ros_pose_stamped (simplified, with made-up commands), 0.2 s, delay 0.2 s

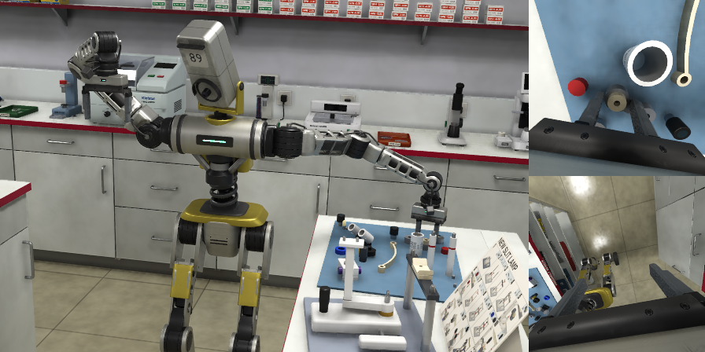R 301 -269 483, 0 0 -100, 0 -100 0, 110. L -132 698 42, 0 0 -100, -31 -95 0, 47. Base. Camera 2003 468 846, -95 -15 -28, -17 98 4
right_pose: {position: {x: 0.3008, y: -0.2689, z: 0.4828}, orientation: {x: -1.000, y: 0.000, z: 0.000, w: 0.001}}
right_gripper: {position: 0.1100}
left_pose: {position: {x: -0.1320, y: 0.6980, z: 0.0416}, orientation: {x: 0.988, y: -0.155, z: 0.000, w: 0.000}}
left_gripper: {position: 0.0467}
base: {forward: 0.0000, left: 0.0000, turn_left: 0.000}

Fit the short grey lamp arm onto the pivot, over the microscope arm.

left_pose: {position: {x: -0.1319, y: 0.6981, z: 0.0418}, orientation: {x: 0.988, y: -0.155, z: 0.000, w: 0.000}}
left_gripper: {position: 0.0003}
base: {forward: 0.0001, left: 0.0000, turn_left: 0.000}
